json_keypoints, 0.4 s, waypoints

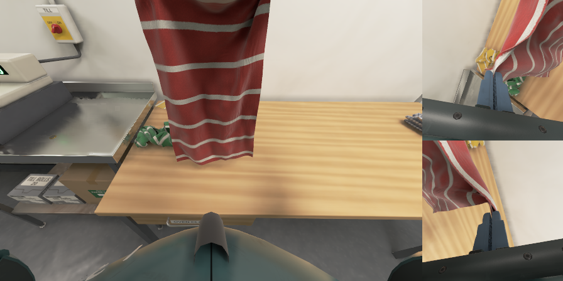R 444 -121 1322, 72 7 -69, 69 -8 72, 2. L 447 113 1311, 70 -14 -70, -71 -14 -69, 2. Base. Head 0 43. Camera 112 0 1278, 73 0 -68, 0 -100 0
{"right": {"points": [357.9, -129.1, 1404.5, 436.9, -120.0, 1313.9, 452.0, -121.7, 1329.6]}, "left": {"points": [363.0, 130.4, 1394.5, 439.6, 111.9, 1303.3, 455.2, 114.9, 1318.5]}, "base": [0.0, 0.0, 0.000], "head": [0.001, 0.752]}

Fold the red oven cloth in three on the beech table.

{"right": {"points": [357.7, -131.1, 1404.3, 437.5, -122.0, 1314.6, 451.3, -123.7, 1328.9]}, "left": {"points": [362.9, 132.4, 1394.4, 440.3, 114.0, 1304.0, 454.5, 116.8, 1317.8]}}
